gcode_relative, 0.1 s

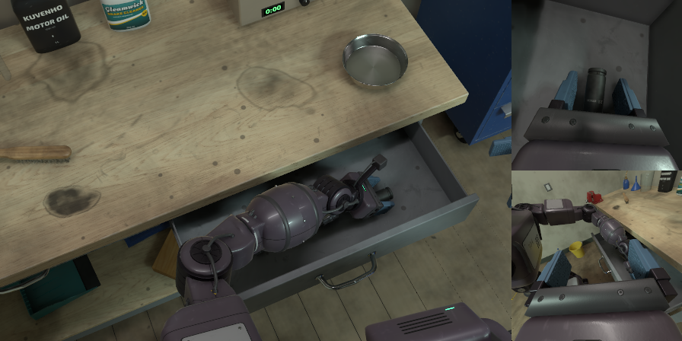R 452 -323 1131, 30 95 -7, 95 -31 -8, 94. L 632 -231 777, -1 -77 -64, -100 0 1, 58. Camera 163 236 2067, 44 -16 -88, -39 -92 -3

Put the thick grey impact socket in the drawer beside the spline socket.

T2 G91 G1 X-0.4 Y-0.3 Z17.1
